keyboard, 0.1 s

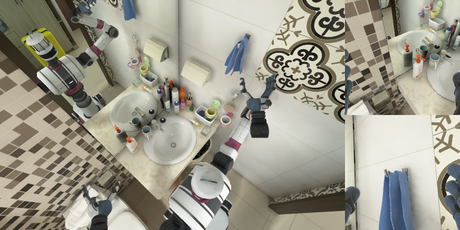R 369 635 562, -1 -47 88, 100 0 1, 111, tips 0 -65 145, 23 63 147, 0 63 147, -23 64 147. L -364 863 135, -28 39 87, 96 12 25, 126, tips 0 76 145, 23 -74 147, 0 -74 147, -23 -74 147. Camera 2275, -3 86 52, 100 4 0

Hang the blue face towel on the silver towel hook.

esc
